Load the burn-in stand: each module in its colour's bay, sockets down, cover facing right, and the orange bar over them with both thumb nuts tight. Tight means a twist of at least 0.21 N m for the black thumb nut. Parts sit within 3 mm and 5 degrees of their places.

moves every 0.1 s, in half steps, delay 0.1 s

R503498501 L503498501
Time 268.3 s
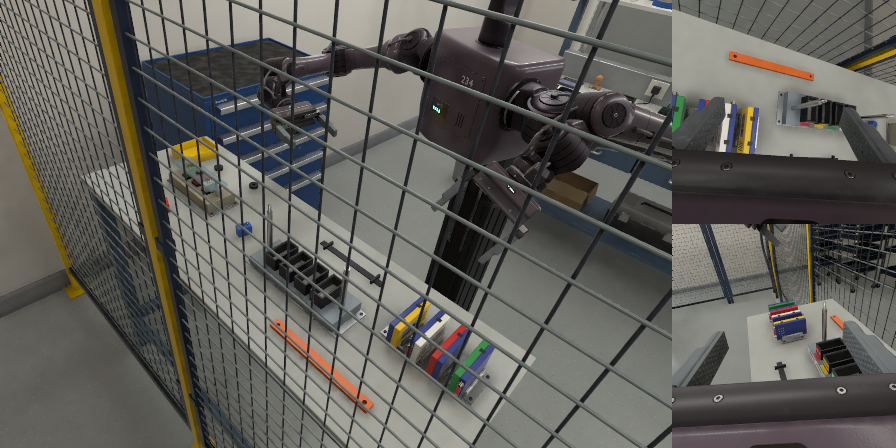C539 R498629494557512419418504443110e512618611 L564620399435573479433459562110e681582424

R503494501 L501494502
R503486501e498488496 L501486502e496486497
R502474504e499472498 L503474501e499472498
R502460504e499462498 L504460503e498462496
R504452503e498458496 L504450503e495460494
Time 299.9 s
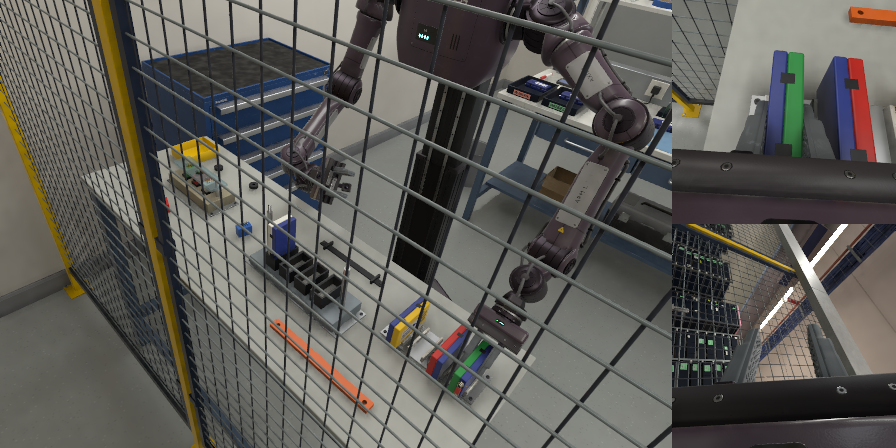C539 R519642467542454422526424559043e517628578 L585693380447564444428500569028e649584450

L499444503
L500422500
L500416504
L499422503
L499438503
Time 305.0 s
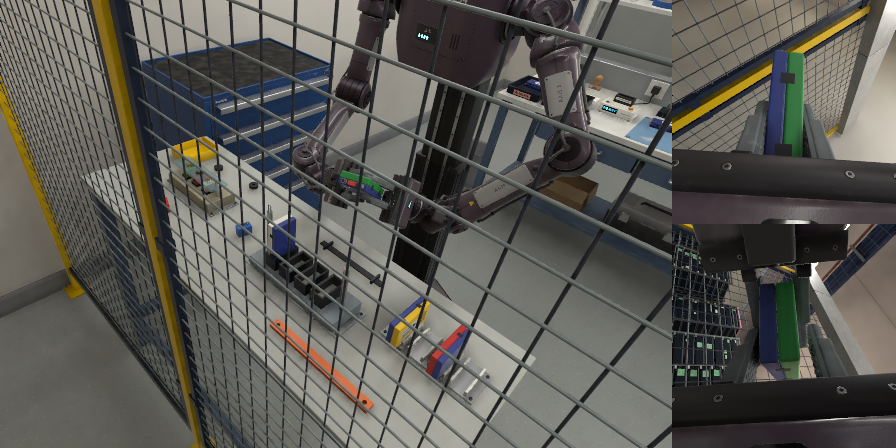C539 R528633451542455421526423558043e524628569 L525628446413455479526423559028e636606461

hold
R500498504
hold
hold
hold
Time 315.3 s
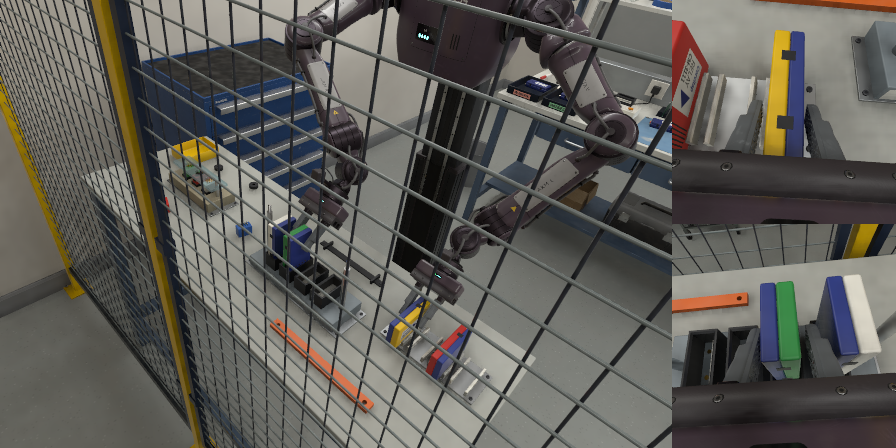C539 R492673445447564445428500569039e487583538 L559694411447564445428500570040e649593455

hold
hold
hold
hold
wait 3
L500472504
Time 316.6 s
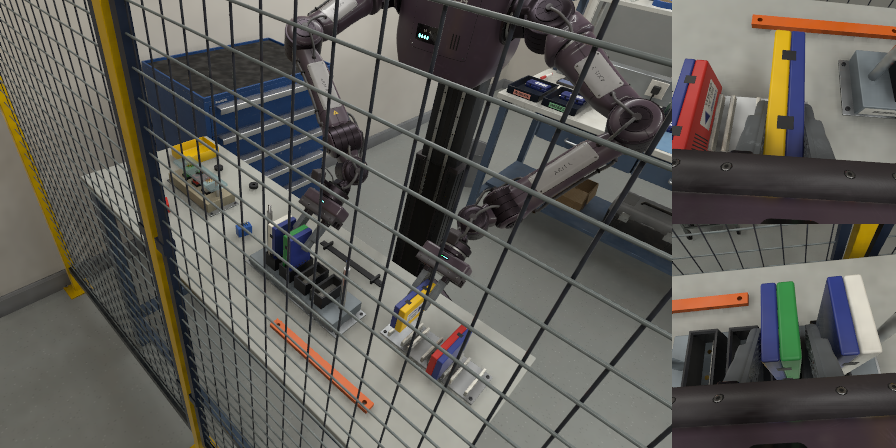C539 R492673445447564445428500569039e487583538 L559678411447564445428500569028e656585454

L499466503
L499486503
hold
hold
R512468514 L493486513507506505500
R521434525 L484476521515514513500
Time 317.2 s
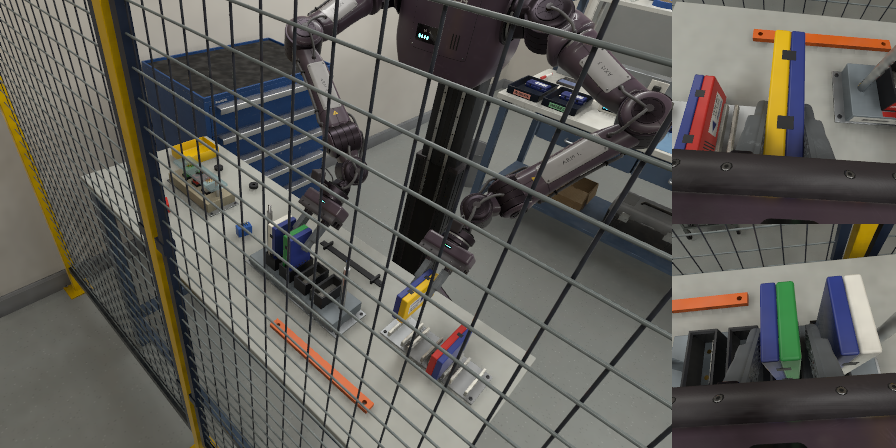C539 R492673445447564445428500569039e487583538 L559672411447564445428500570028e660581454

R526412529498498496500 L478468527517520516500
R529412530495494494504 L475466530518524518500
R526432521489486487500 L475462530521522519500
R523458511486480480500 L478464531522522518500
R519474506483476479500 L477464530520524517500
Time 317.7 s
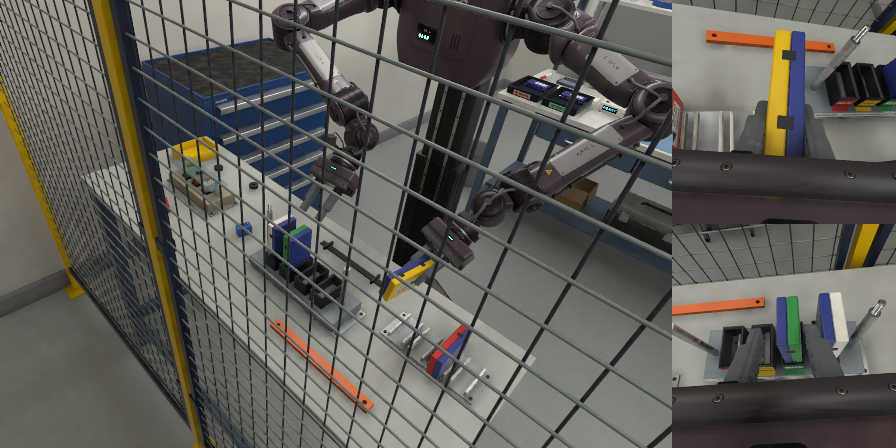C539 R499653451454565439424507565041e477577547 L553664418429563467443478579028e663576455

R518482504482476478500 L477462530520524517500
R516484505481476476500 L478462531522522518500
R516484505482476478500 L478464531521522519500
R515484504482476478500 L479462530520522517500
R515486504481476476500 L478460531520524517500
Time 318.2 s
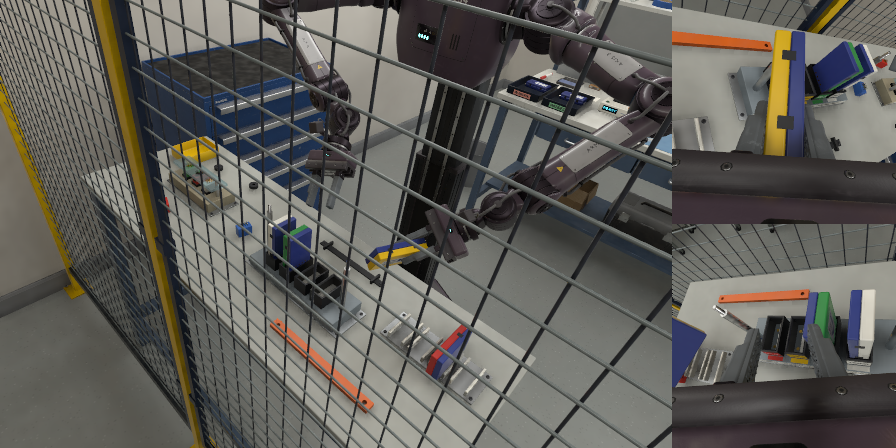C539 R504648452483560422416533544043e469566557 L547655426416553497467453582028e664575454

R514484506482476478500 L479462530521524519500
R514484506482474478500 L480462532521522519500
R516484505480476479500e493526535 L482462531521522516500e477504489
R515486508480476479500 L482462531521522516500
R515484508481476476500 L481462530521522519500
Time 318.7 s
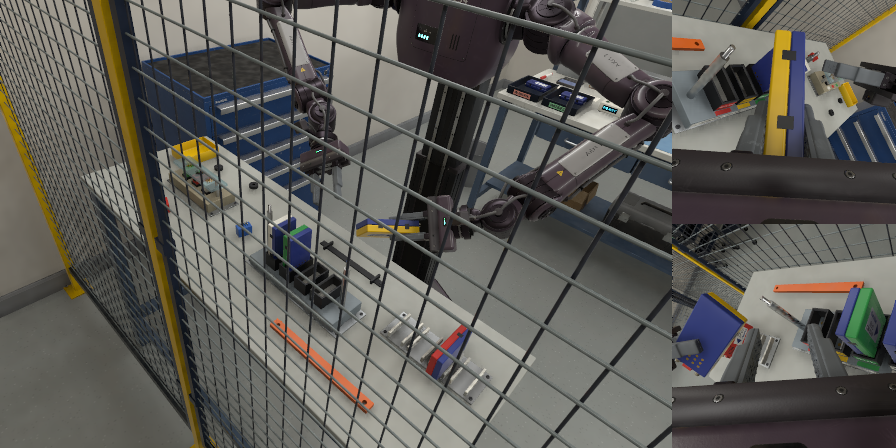C539 R508644452514547413419556517043e466568567 L541645434410536525494434575028e660576452

R514482506482476478500 L481464530521524519500
R515484508482476478500 L485466528521524519500
R515484508482476478500 L486470525521522519500
R513482509482476478500 L489482523521522516500
R514480511482476478500 L492492520520522517500
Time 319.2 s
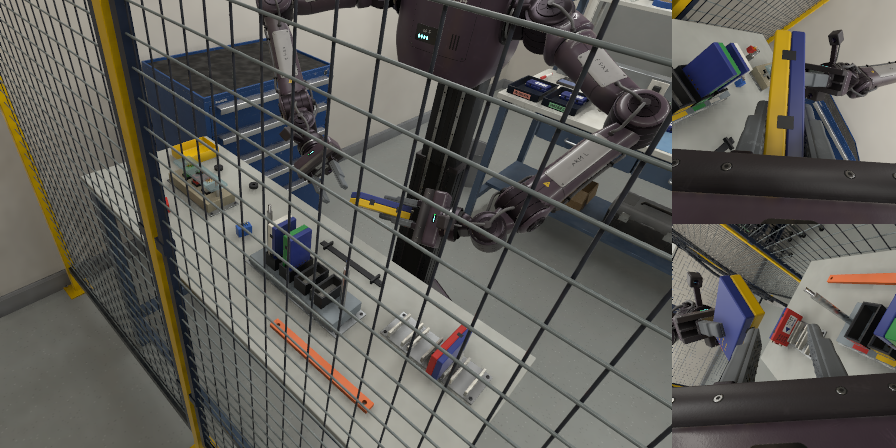C539 R512640454542525413433573489043e466574571 L537636441415513550522422558028e652581450

R514482511482476478500 L496506515517518516500
R514482511482476478500 L501514511515514513500
R513482509483478479500 L503510505510508506500
R511484508487482482500
R508490507492490488500
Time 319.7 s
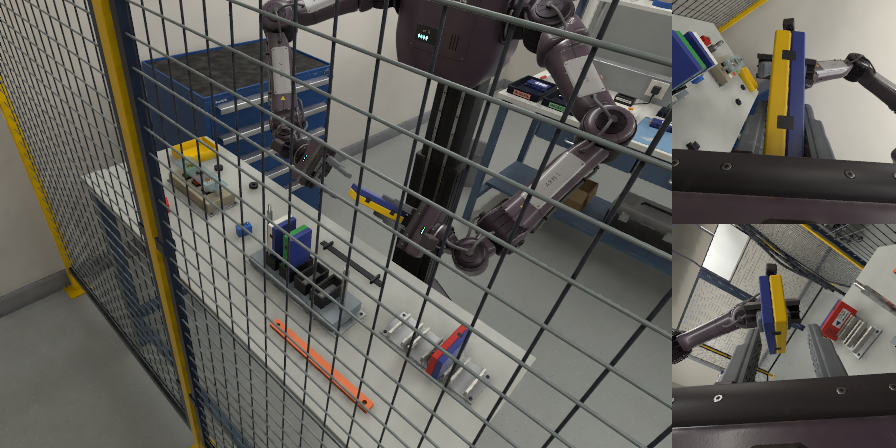C539 R516636456564501423455581463043e469583569 L536638443423495563540418541028e641589450

hold
hold
hold
R524498477
R546498450
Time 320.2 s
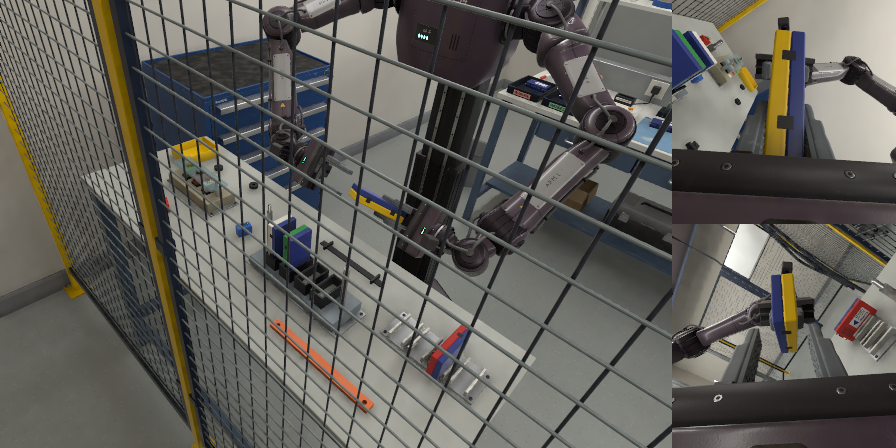C539 R517634456567495426461582459043e471586568 L536638443423495563539418541028e641589450

R555496441501500502500
R553494444
R537494462
R521498483500500500500
R505496497
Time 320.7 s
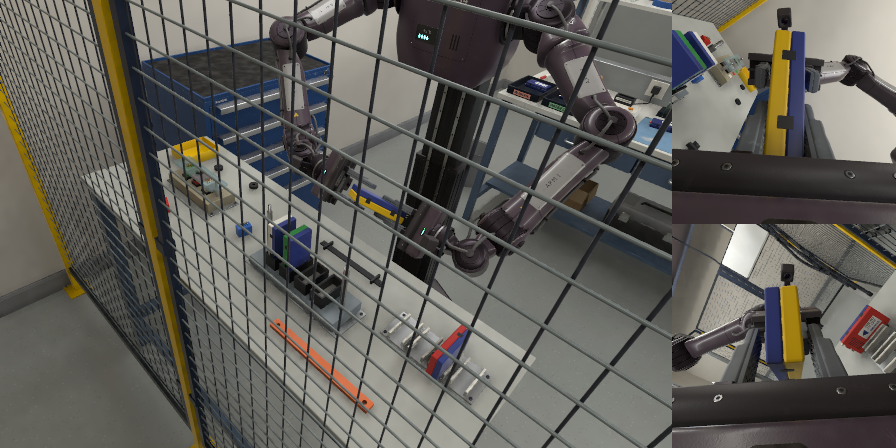C539 R529634442567495426460582459043e477589557 L536638443423495563539418541028e641589450

hold
R499498503500500500472
hold
R502498504
hold
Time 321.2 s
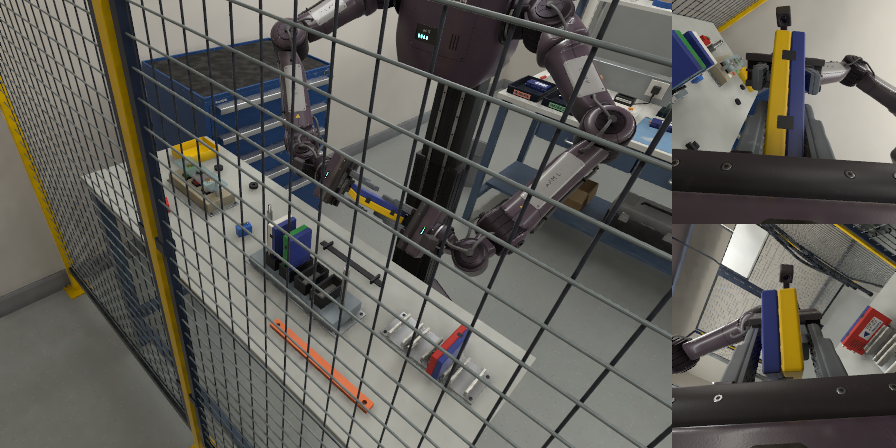C539 R530634441567495426461582459043e478590556 L536638443423495563539418541028e641589450

hold
hold
hold
hold
L502498504500500500516
hold
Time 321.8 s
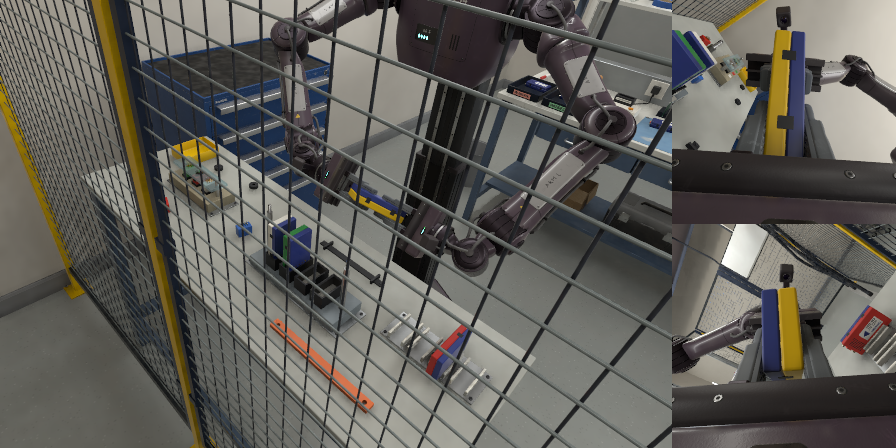C539 R530634441567495426461582459027e478590556 L536638443423495563539418541028e641589450

hold
L500498504
R498496505 L503498501
R487496518e496496504 L525500483
R474498533500502500500e487490515 L550502461497500499496
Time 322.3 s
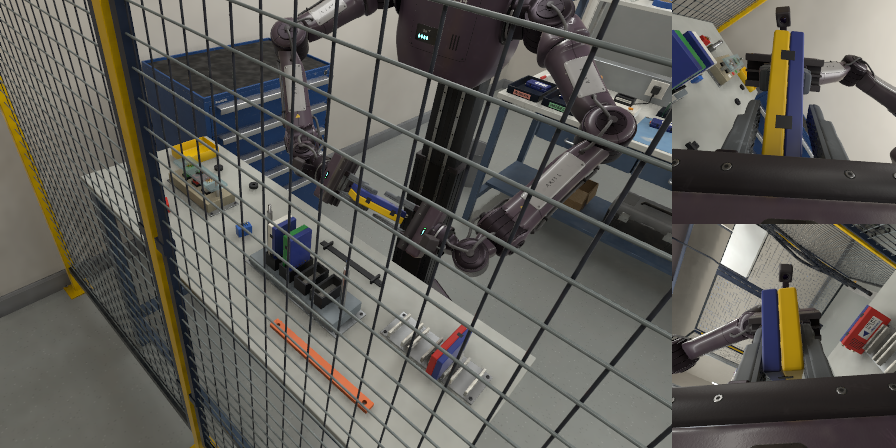C539 R530634441567496426460582459027e477589556 L536637443423495563540418541044e641589450

R474504533503506505500 L562506449494496496500
R481510525508512512500 L563510446489488492500
R489512514513518518500 L554512455484482486506
R494516510517522521500 L540514464480480483500
R495516507518524522500 L532516470479478484500
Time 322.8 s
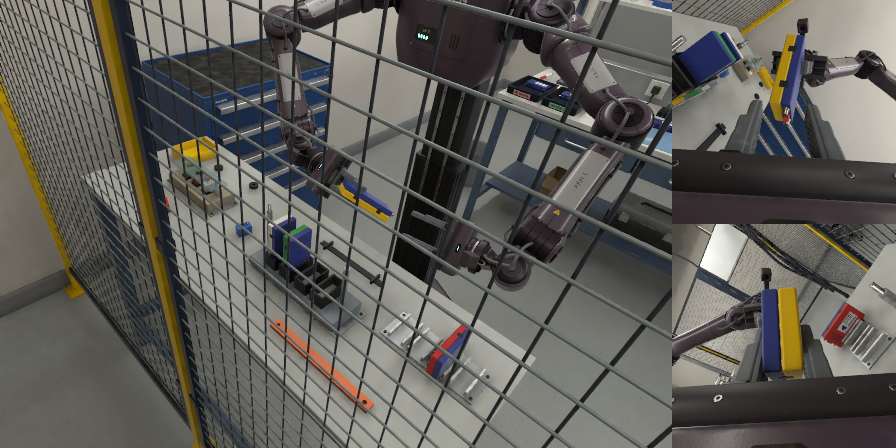C539 R524636447560506420450580468027e472583562 L551640430418505557530419551040e649583450

R494516505518524522500 L529516472478476482500
R496516504518524522500 L528518470478476482500
R496516506515522521500 L526522471478478482500
R496516506515522521500 L527526473478478482500
R496516506518524522500 L527526473478476482500
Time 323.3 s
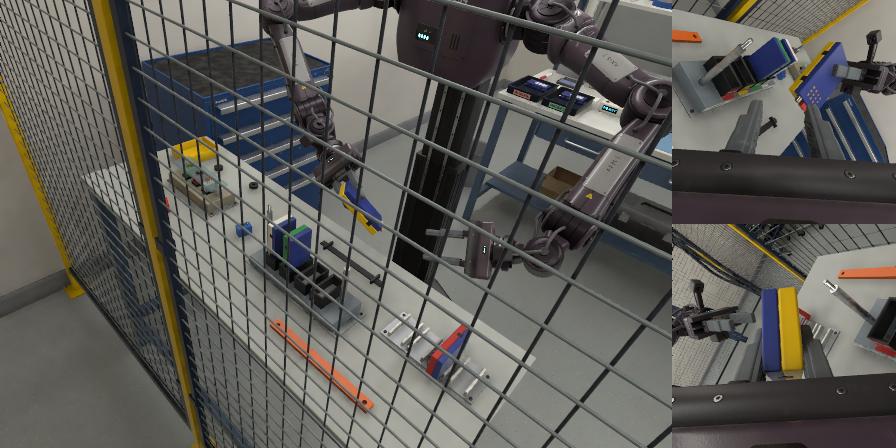C539 R523642448536531412429570495027e469575563 L560646420411529534504429570040e661575452

R496514506518524522500 L526528476479476484500
R496514509517524521500 L526530476480478483500
R493514508515524521500e511492468 L526532476479478481500
R495514507516524523500 L524532477478476482500
R496516509518524522500 L524534477478476482500
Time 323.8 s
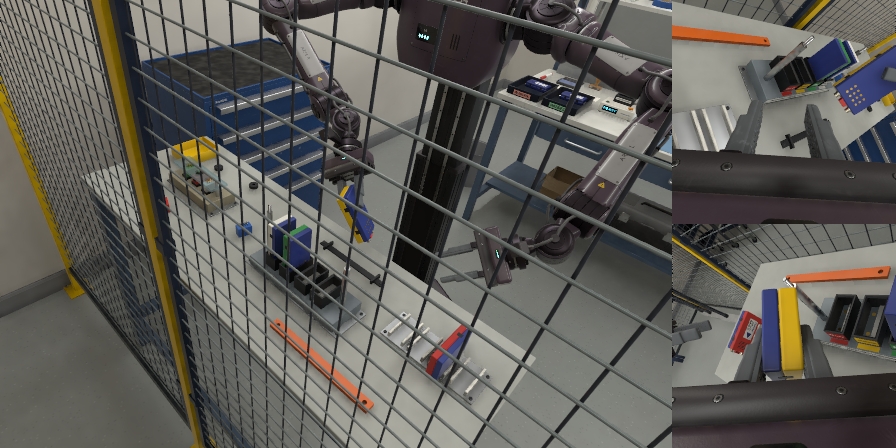C539 R522647449507550414417551523027e470573558 L567654412413548507477446581040e668570456

R494514510518524522500 L524534477478478482500
R494512510518524522500 L524532477479478484500
R493512508517524521500 L524532477479476484500
R490514507515524521500 L525534479478476482500
R486516503516524523500 L527532478478476482500
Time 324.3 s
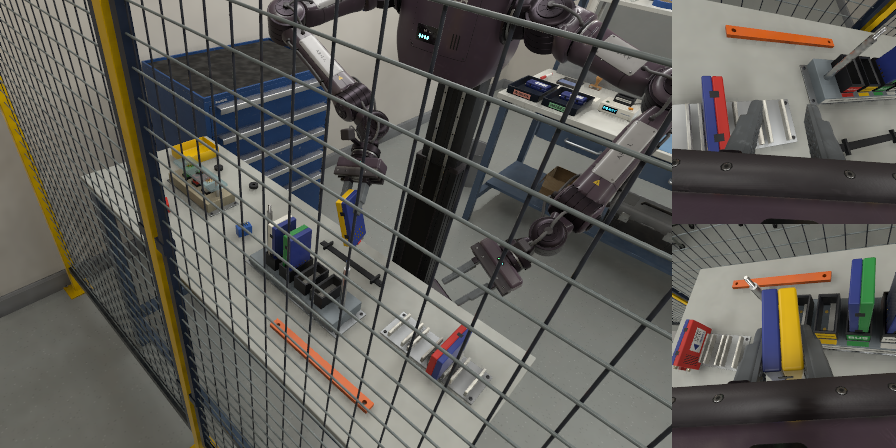C539 R520651450479562424417529547027e476577549 L573663406422559480454467582040e670570457

R477518494518526522500 L527532478480476483500
R467520483517524521500 L527532478480478483500
R450524462513516516500 L524528481480480483500
R434526444507510510500 L520522486482482487500
R434520439 L512512492489488492500
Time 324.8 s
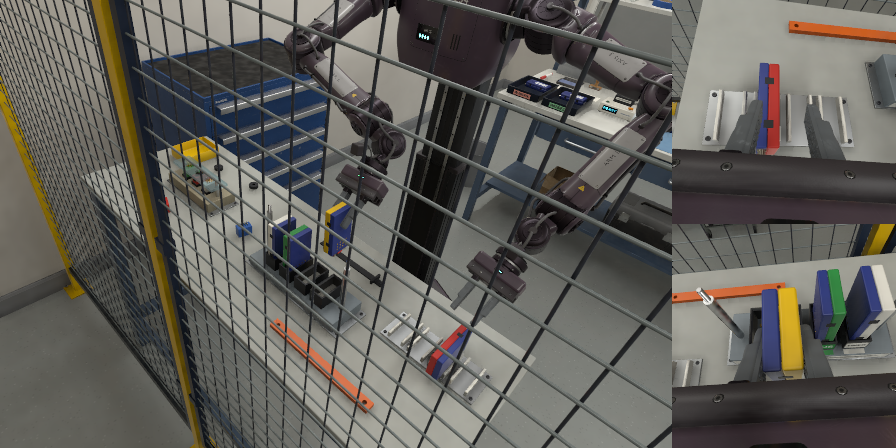C539 R512657446449565443426502568027e489591541 L581674398442565450432494573040e669573457

R446514451
R470504475
hold
R502496504
hold
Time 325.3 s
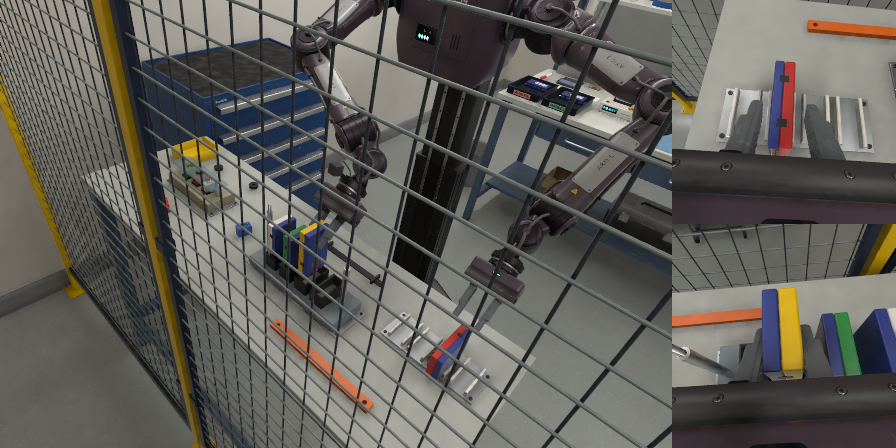C539 R501661434447564445428500569027e492587536 L583676397447564445428500569040e668575457

hold
R499506503
R499512503
R500516504
R503516505
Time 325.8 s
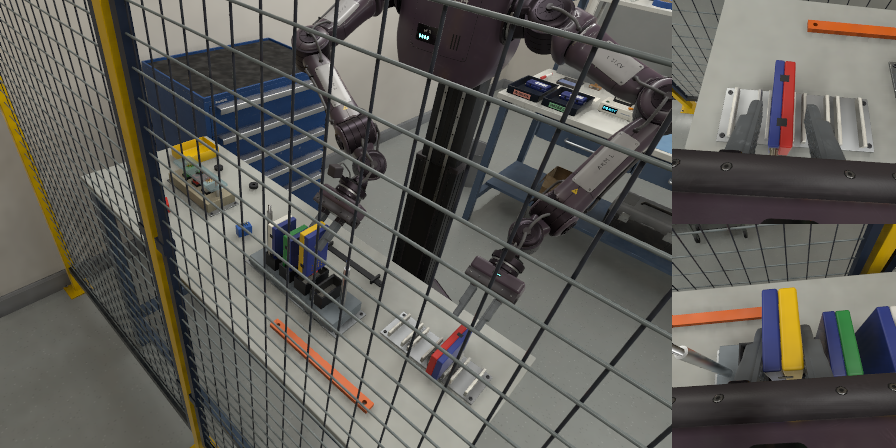C539 R501663434447564445428500569027e493588535 L583676397447564445428500569040e668575457

R503516505
R500518504
R500520504
R500522504
R500522504
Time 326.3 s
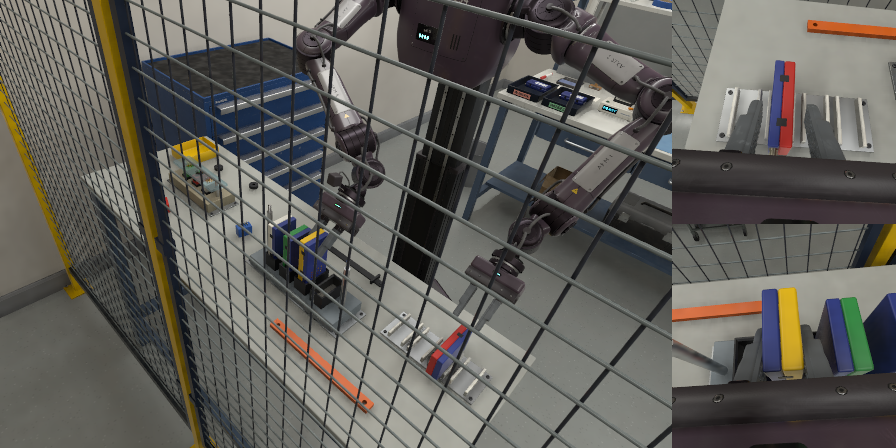C539 R501668434447564445428500569027e495589534 L583675397447564445428500569040e668575457

R502520504
R502512504
hold
hold
hold
hold
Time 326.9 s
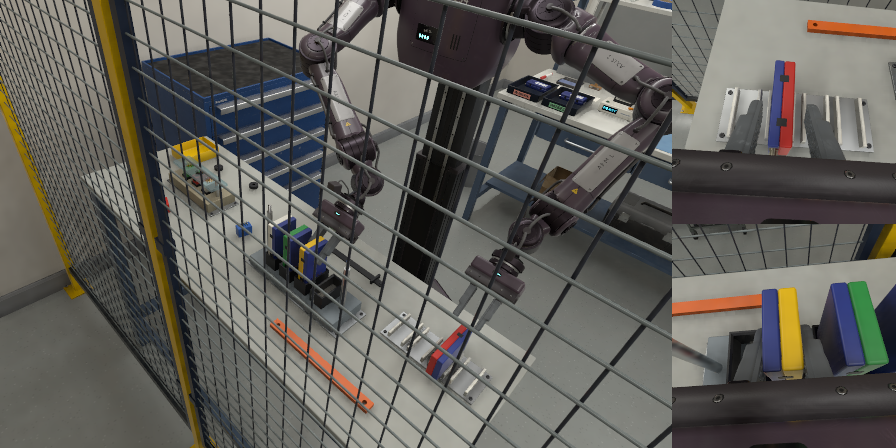C539 R501673434447564445428500569027e497590534 L583675397447564445428500569040e668575457

R501498506
R501500506
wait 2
R501500506500500500514 L494522496
R501500506500500500512 L488546490
L485554487
L486552489
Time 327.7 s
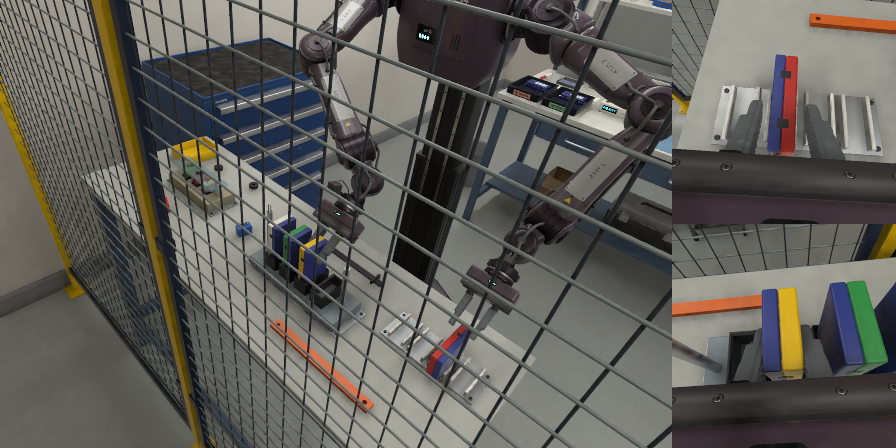C539 R501673434447564444428500569027e497590534 L581682395447564445428500569040e664579456

L490544494
L496534500
L499522503
L501512502e482510496
L501506502
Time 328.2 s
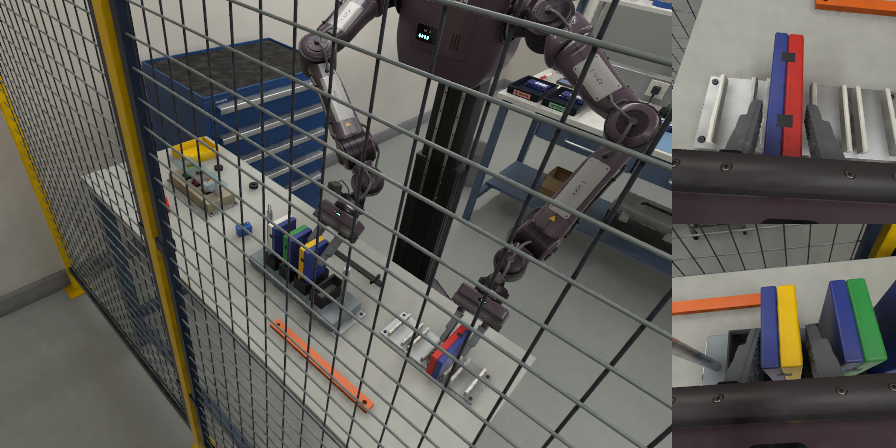C539 R501673435447564445428500569039e497590534 L579693393447564445428500569040e657587455

hold
hold
L500496504500500500476
hold
L499498503
hold
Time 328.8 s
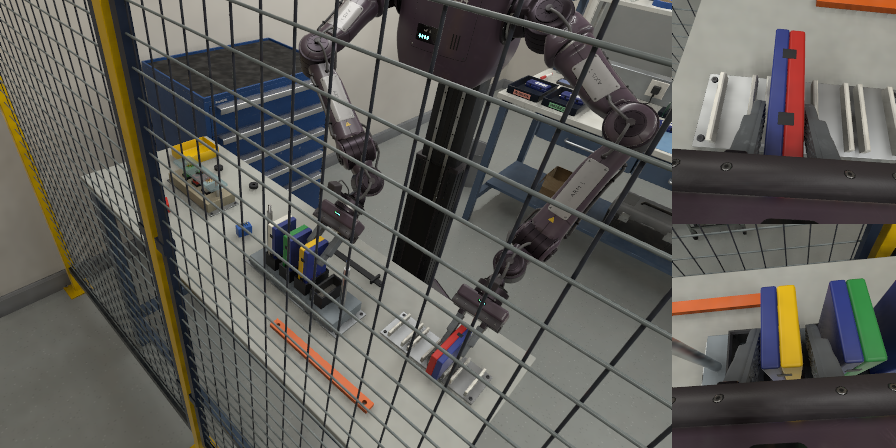C539 R501673435447564445428500569039e497590534 L579693393447564445428500569028e656587455

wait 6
R498496501
hold
hold
hold
L499472503
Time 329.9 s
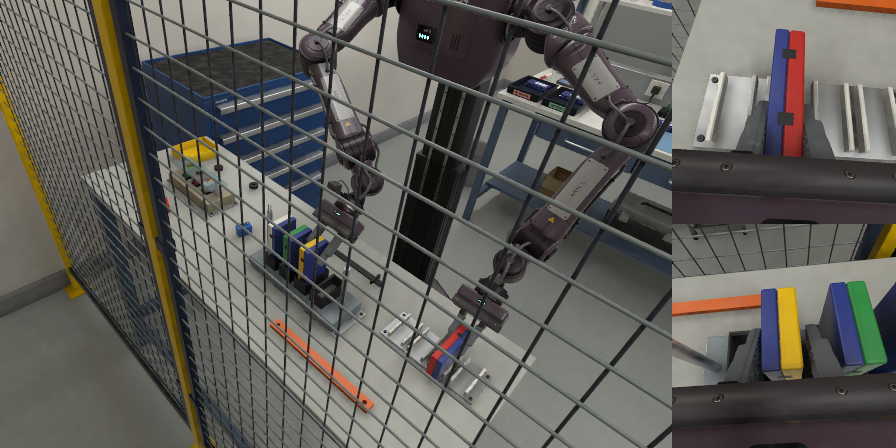C539 R501673434447564445428500569039e497590534 L579693393447564445428500569028e656587455

L499444503
R500498504 L500422500
L501416502
L501424502
L499440503
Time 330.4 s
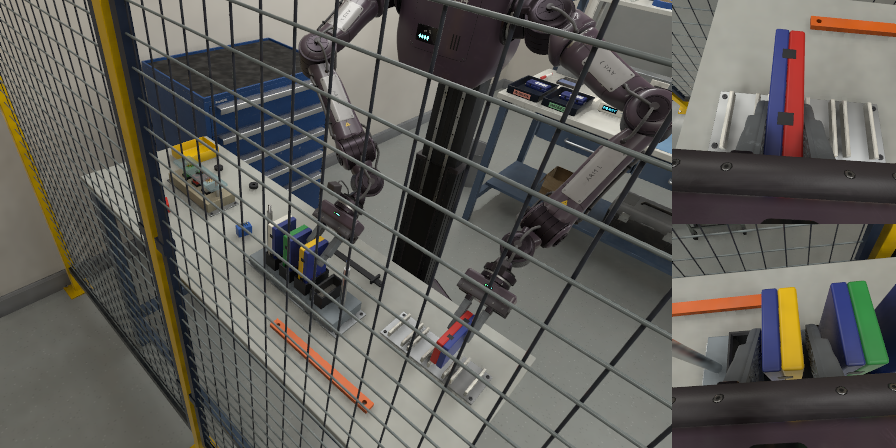C539 R501673434447564445428500569039e497590534 L579679393447565445428500569028e663578455

L499466503
L498486501
hold
hold
R512468514
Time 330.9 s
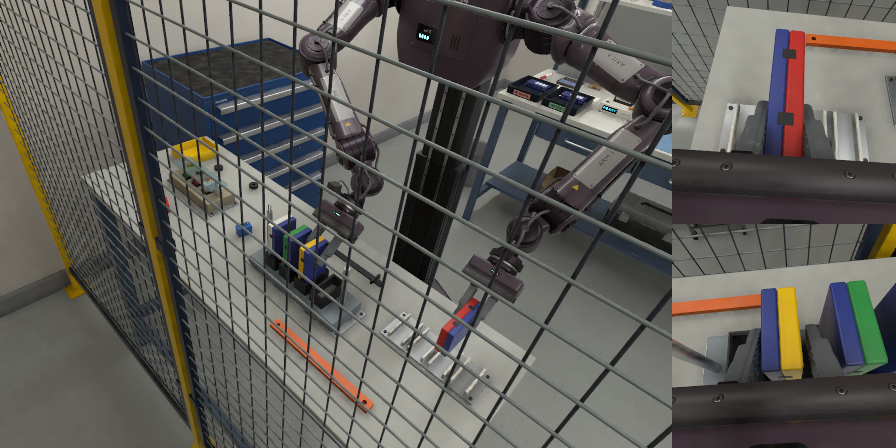C539 R501673434447564445428500569039e497590534 L579671393447564445428500569028e667574456

R521434525
R525414532499502498500
R527412536499504494504
R521428534496506482500
R513450530491510473500
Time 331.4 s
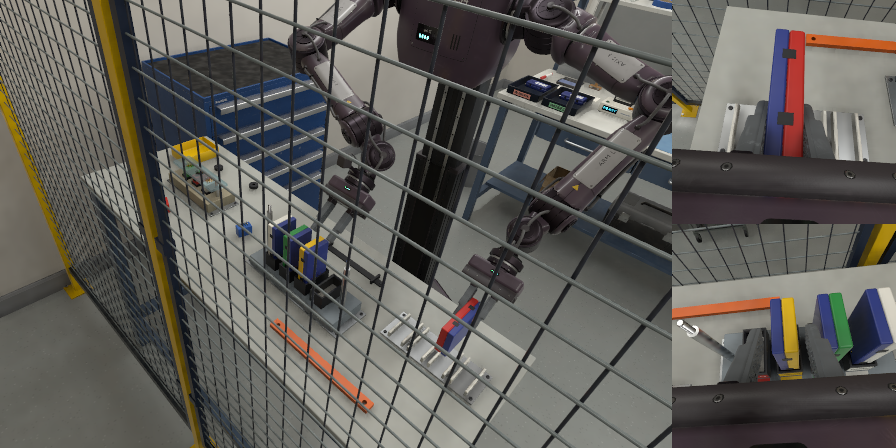C539 R506657440448565445429502570039e490590539 L579671393447564445428500569028e667574456

R504466527489514470500
R504476525488514468500 L496494506498502501500
R504480522488512468500 L482484518493512499500
R504480522491512469500 L467472532488522499500
R503480523491512469500 L458460541484528499500
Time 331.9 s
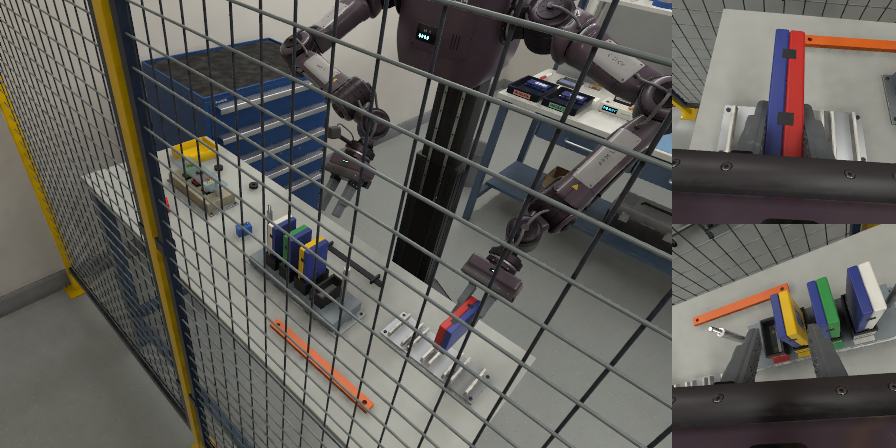C539 R509648447462573443441528576043e485597551 L578670395445564446431502572028e667574456

R502480521489512470500 L454458546481532498500
R502480521488512468500 L449458550481534498500
R502480521488512468500 L448458548481534498500
R504480521491512469500 L450458547484534499500
R504480521491512469500 L453458548484532499500
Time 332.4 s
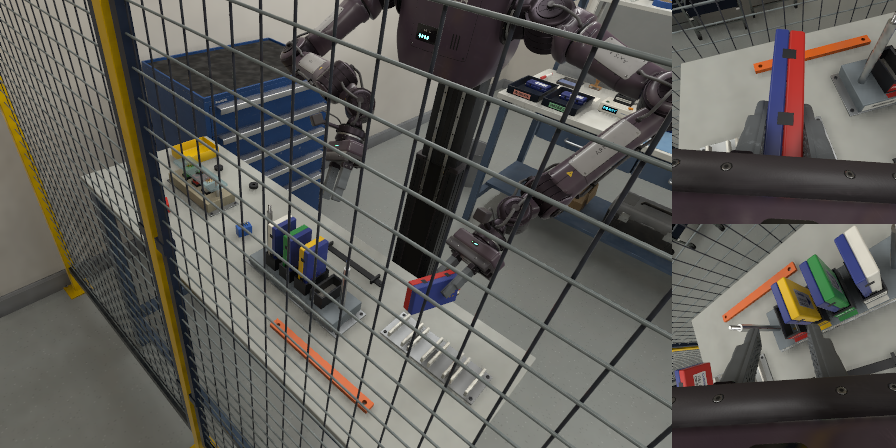C539 R509642452478577440462551578043e484603562 L564660406431557455455516588028e668572456

R504480522489512470500 L453458548481532498500
R504480522488514468500 L451460549481534498500
R504478521490512467500 L451458549484534499500
R502478521491512469500 L454460550483532497500
R504478521489512470500 L454460550481532498500e485492487
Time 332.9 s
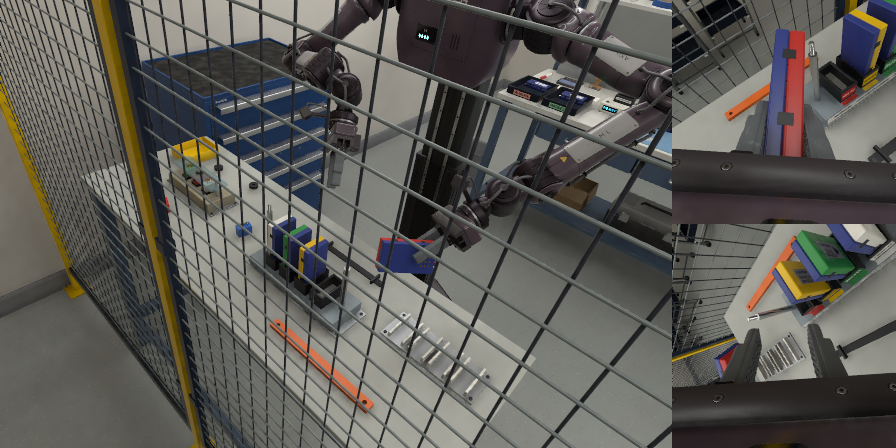C539 R510637457494575434490565575043e485607572 L551649419420552470485532594028e668570456

R504478521488512468500 L452460551482534500500
R504478521490512467500 L453458548484534499500
R504478521491512469500 L454460552483532497500
R502476521489512470500 L454460550481532498500
R502476521488512468500 L454460550483534497500
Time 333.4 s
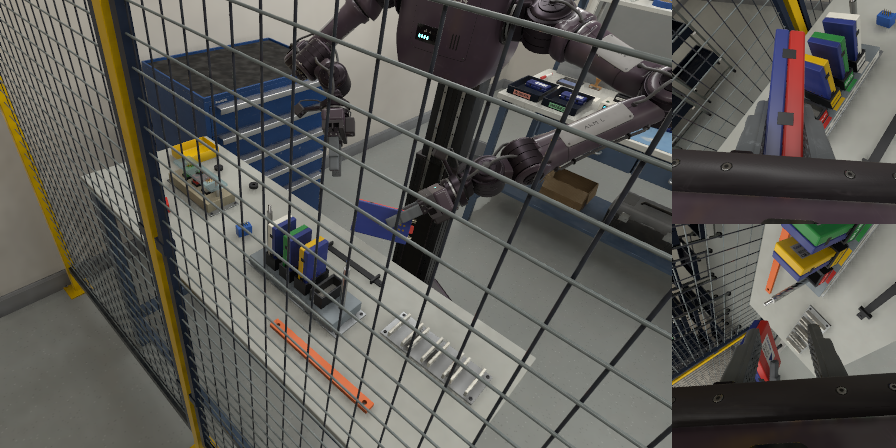C539 R511631462508568428520570568043e486610582 L538639432415550488515547587028e664569453

R504478521488512468500 L455460549483534497500
R503478519489512470500 L457464548484532499500
R501480520490510471500 L461472547484532499500
R502482517492510475500 L464482540484532499500
R501488511496506487500 L478504527484528499500
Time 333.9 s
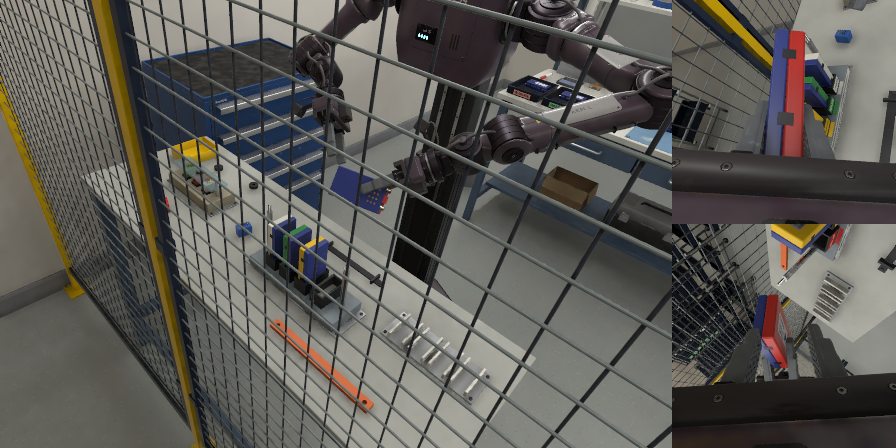C539 R512625467518557420548566558043e488612593 L525630445415552507542559569028e656568448

L492522515488522499500
L501518506494512501500
L503506501498504501500
L504498503
hold
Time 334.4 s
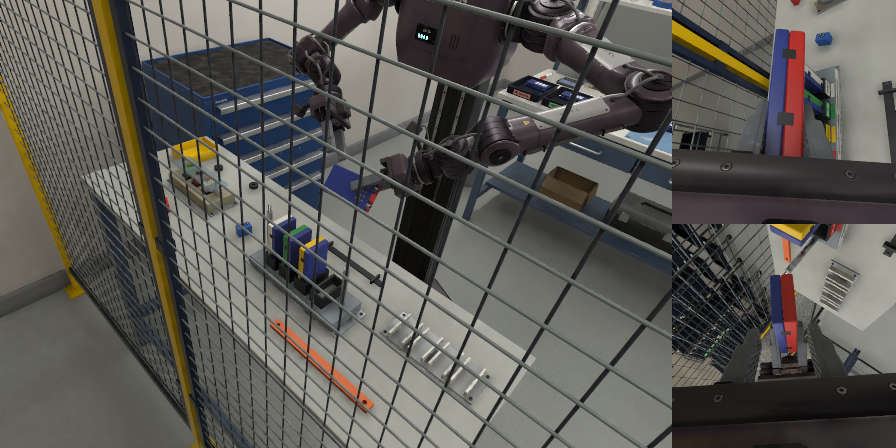C539 R511624468519554418553564555043e489613596 L522633448417554516553565555028e651569446

hold
hold
R509518473
R516536447
R520542436 L500498500500500500500
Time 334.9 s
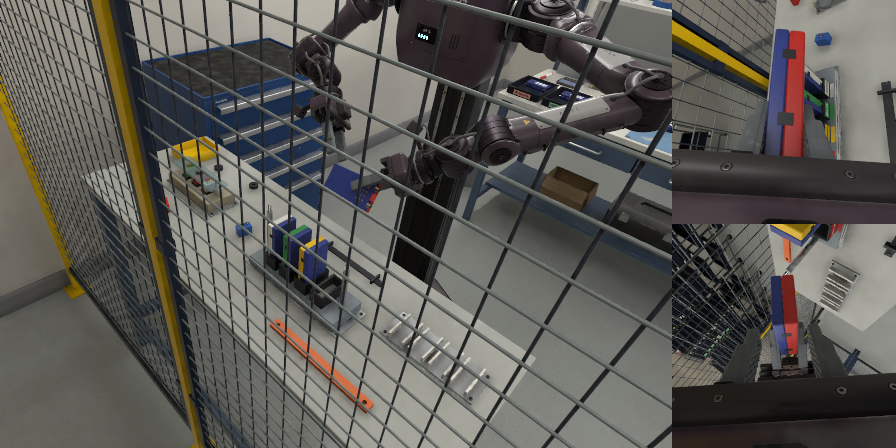C539 R512626466519554418553564555043e490613594 L522632448417554516553565555028e651569446

R517538440
R511526459
R505514479
hold
R501498502
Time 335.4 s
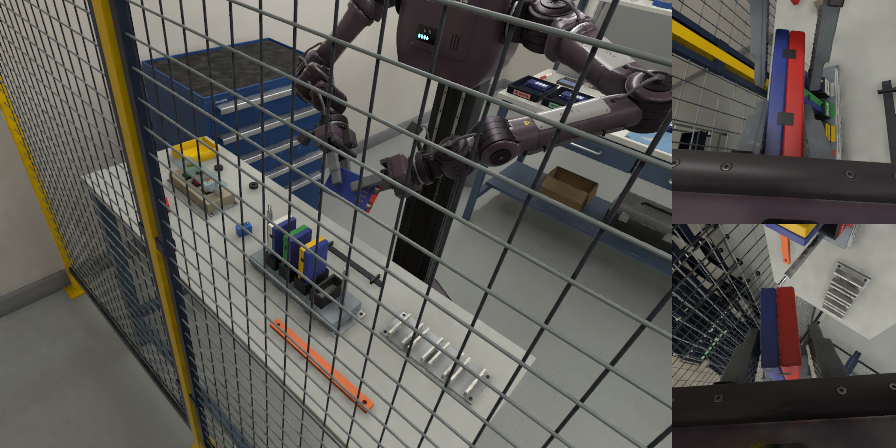C539 R516634452519555418553564556043e494617583 L522633448417554516553564555028e651569446

R499498503
L501498502
R499498503500500500472
hold
hold
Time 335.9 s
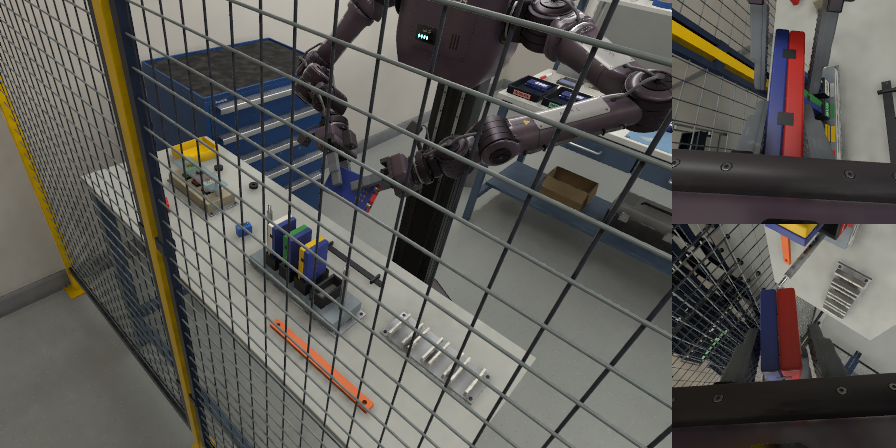C539 R516635452519554418553564555043e494617583 L522633448417554516553564555028e651569446

hold
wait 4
L499498503500500500516
hold
hold
hold
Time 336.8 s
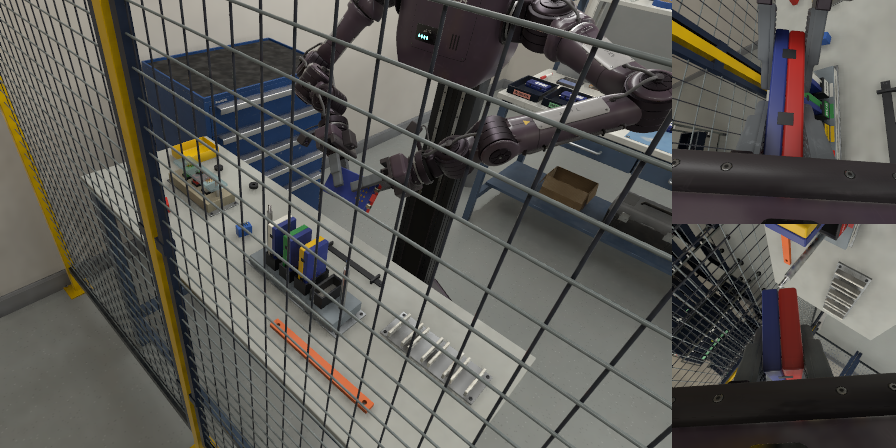C539 R516635452519554418553564555027e494617583 L522633448418554517553564555028e651569446

L502498504
hold
R498490510 L518490500
R496480527 L545472495
R495478534500500504500 L569462490504498498500
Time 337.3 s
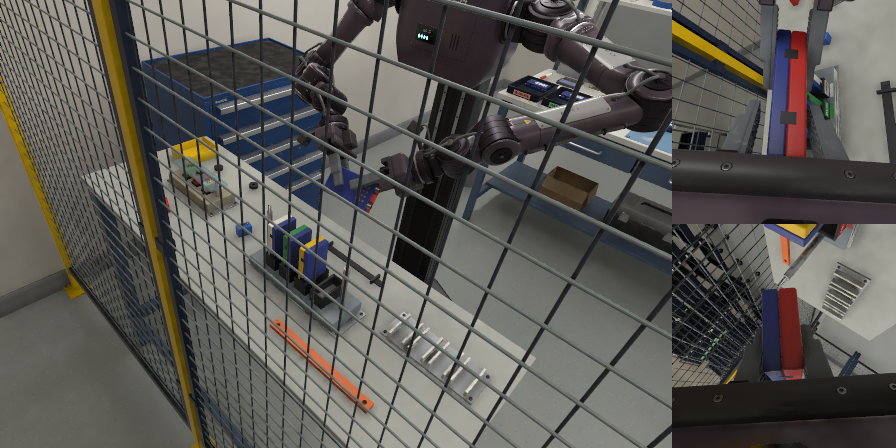C539 R516635452519555419553564556027e494617583 L523632448418554517553564555044e652568447

R494484528503496510500 L583470487510494493500
R496494511504492518500 L582490486519490488500
R496506491509490527500 L570510483526488485500
R496516479511488530500 L560524481530486483500
R495518476509488531500 L558526482530484483500
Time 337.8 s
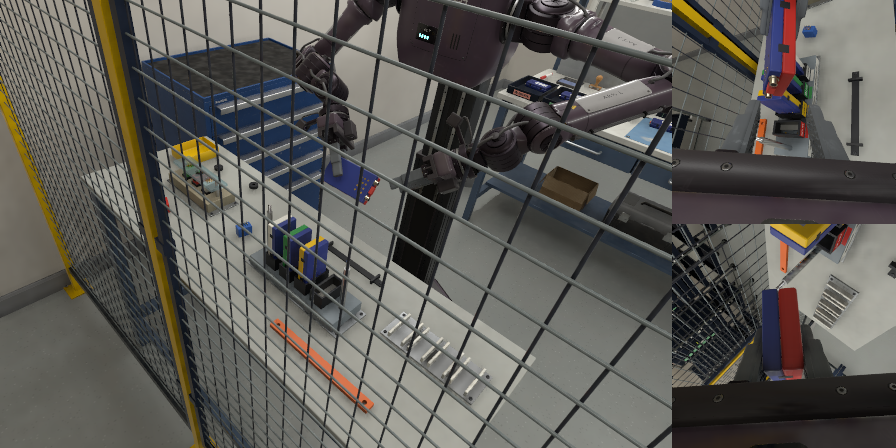C539 R515632457516559421543568559027e490614583 L542626444420557517553555565044e668562454

R496518479509488531500 L558526487530486483500
R499514485509488531500 L560524490530486483500
R501514484509488531500 L562522489529484481500
R498514483509488531500 L560522490529486481500
R496514479511486530500 L555522488528486484500
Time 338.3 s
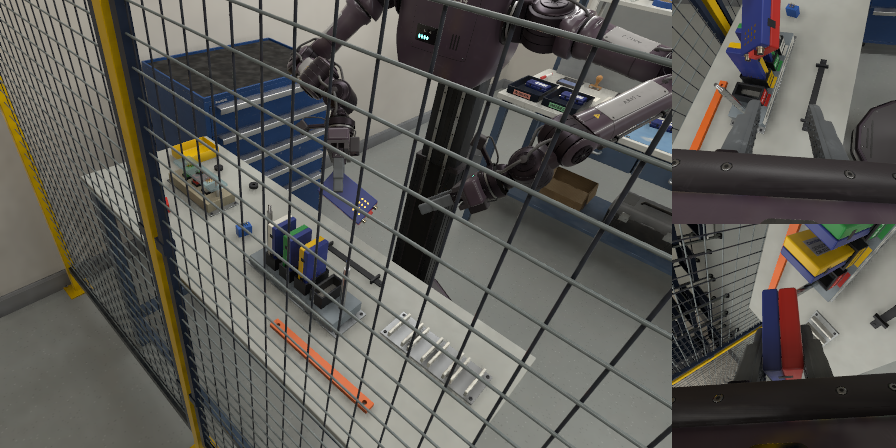C539 R514638450504571429511570571027e488611571 L560634439428564524548521585044e673561458

R496516479511488530500 L547520490524488486500
R496514479509488531500 L533514495517492489500
R497514481509488531500 L515504499
R496512482509488531500
R498512483509488531500
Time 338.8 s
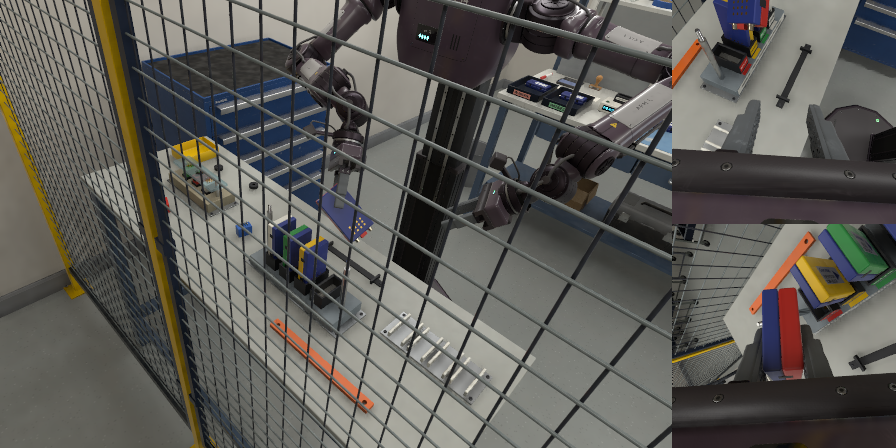C539 R513643443489576436481561577027e488605559 L571639436432567531541500591044e674560459

R497514481509488531500
R497514481511486530500
R496512479511486530500
R496512479509488531500
R497512481509488531500 L500498504
